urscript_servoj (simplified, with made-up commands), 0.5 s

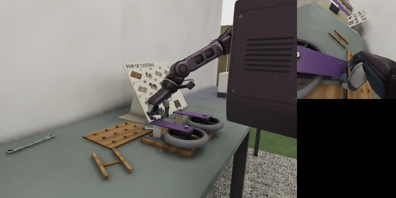R joints 105 41 -125 112 103 -27 -20, 438 -52 77, 1 -1 -100, 21 98 -1, 10, tips 15 23 90, 14 56 92, 5 36 62, -8 33 56, -18 32 50. Torso joints 640. Base. Camera -88 435 307, 75 -63 -21, -64 -77 1
servoj([1.8242, 0.7230, -2.1846, 1.9631, 1.8039, -0.4752, -0.3482])
rq_move(222)
set_thumb([0.015, 0.023, 0.090])
set_index([0.014, 0.056, 0.092])
set_middle([0.005, 0.036, 0.062])
set_ring([-0.008, 0.033, 0.056])
set_little([-0.018, 0.032, 0.050])
set_torso([0.640])
set_base([0.000, 0.000, 0.0000])

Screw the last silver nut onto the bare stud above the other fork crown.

servoj([1.5959, 0.5877, -1.8724, 1.5892, 2.2518, -1.1399, -1.4716])
set_index([0.015, 0.056, 0.092])
set_middle([0.005, 0.037, 0.063])
set_ring([-0.008, 0.033, 0.055])
set_little([-0.018, 0.032, 0.051])
set_base([0.000, 0.000, -0.0002])
